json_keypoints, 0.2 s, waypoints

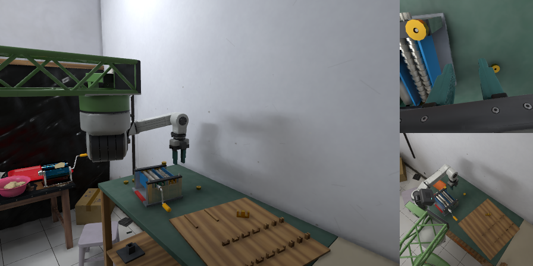R 823 212 148, 0 -1 -100, 99 -15 0, 38. Base. Camera -2 -701 569, 72 67 -21, 69 -73 4
{"arm": {"points": [822.4, 213.4, 267.7, 793.7, 216.7, 147.6, 851.3, 208.2, 147.8]}, "base": [0.0, 0.0, 0.000]}

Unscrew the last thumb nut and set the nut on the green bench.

{"arm": {"points": [809.6, 241.4, 277.7, 785.4, 257.8, 157.7, 832.9, 224.3, 157.7]}, "base": [0.3, -0.3, 0.000]}
